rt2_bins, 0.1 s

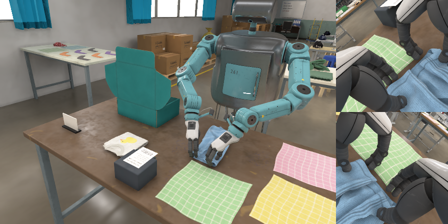R 645 -5 823, -2 19 -98, 95 30 4, 34, tips 15 23 124, 21 71 125, 4 72 125. L 651 82 823, -2 -19 -98, -96 29 -3, 34, tips 15 -23 124, 21 -71 126, 4 -71 125. Base. Camera 1418 345 1395, -76 -50 -42, -56 83 3

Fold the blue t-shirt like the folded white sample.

0 128 128 126 128 128 128 165 128 128 128 128 128 128 128 128 128 128 128 126 128 128 128 165 128 128 128 128 128 128 128 128 128 128 128 128
